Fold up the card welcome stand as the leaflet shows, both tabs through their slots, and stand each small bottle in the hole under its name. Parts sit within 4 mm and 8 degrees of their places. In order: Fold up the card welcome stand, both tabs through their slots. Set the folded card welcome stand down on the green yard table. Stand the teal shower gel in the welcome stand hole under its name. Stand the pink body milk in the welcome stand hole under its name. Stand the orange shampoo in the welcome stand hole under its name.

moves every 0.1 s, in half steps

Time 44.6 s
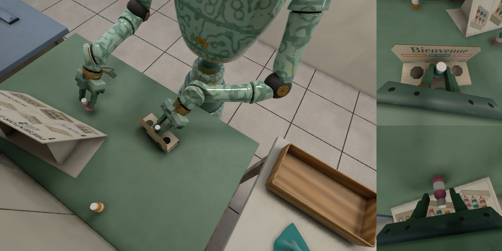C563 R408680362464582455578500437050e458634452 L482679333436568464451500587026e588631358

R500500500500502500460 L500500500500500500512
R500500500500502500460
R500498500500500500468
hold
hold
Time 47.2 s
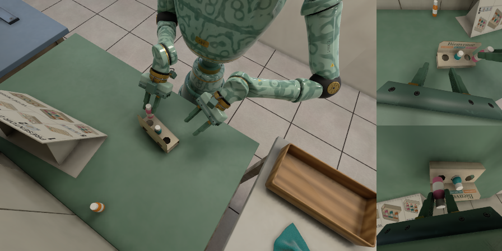C563 R476665347473582449589500454026e488639445 L513660328436568464451500587050e620619351

R486504466
R479504480 L499500502
hold
hold
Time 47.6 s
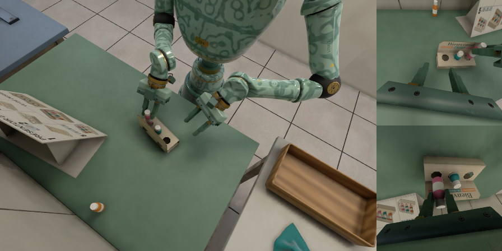C563 R474666342474582449589500454026e486638440 L513660328436569464451500587050e620619351

R499498502
hold
hold
hold
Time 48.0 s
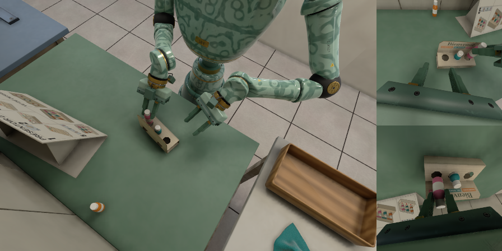C563 R474666342474582449589500454026e485638441 L513660328436569464451500587050e620619351

hold
R498510499
R496522499
R496526499
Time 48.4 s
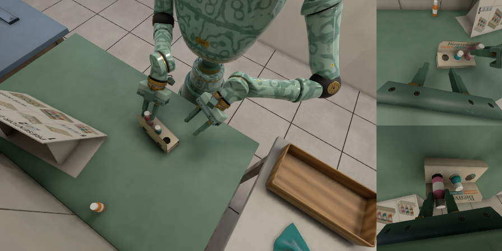C563 R474669342474582449589500454026e485638441 L513660328436568464451500587050e620619351

R500524500
R500528500
R500532500
R500532500
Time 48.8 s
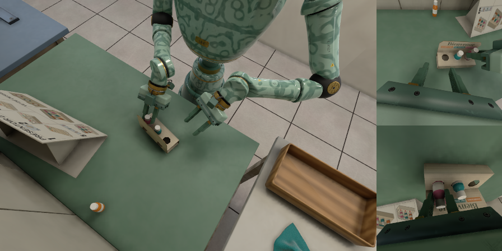C563 R474676342474582449589500454026e483638441 L513660328436568464451500587050e620619351

R499530502
R499520502
R500506500
hold
hold
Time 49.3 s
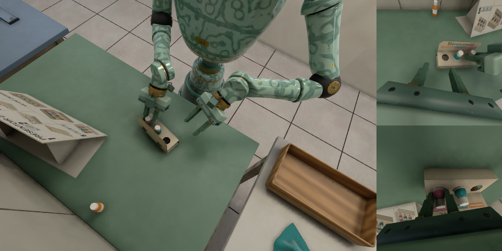C563 R474679342474582449589500454026e483638442 L513660328436568464451500587050e620619351

R500502500500500500511
hold
hold
hold
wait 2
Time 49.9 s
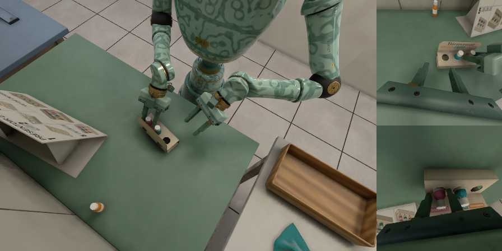C563 R474679342474582449589500454037e483638442 L513660328436568464451500587050e620619351

R502488505
R505470510
R504450520e506504515
R497432533500498500500
